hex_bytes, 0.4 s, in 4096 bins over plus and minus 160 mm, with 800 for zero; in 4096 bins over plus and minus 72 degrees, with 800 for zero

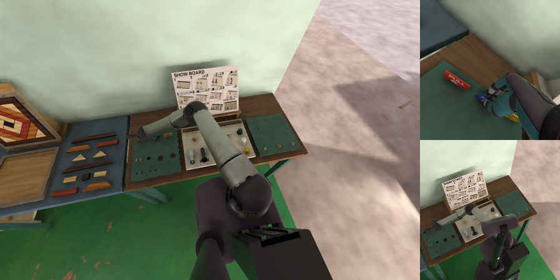R -381 851 515, 0 100 0, -21 0 98, 0, tips 15 38 124, 23 51 125, 6 51 125, -10 40 63, -21 39 57. Base. Head -12 60. Camera 1751, 0 87 50, 100 0 0

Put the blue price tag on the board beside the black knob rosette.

7DD801647800800800FFD8008008008008008008008008008018007DF7FA8017E4800800800800800
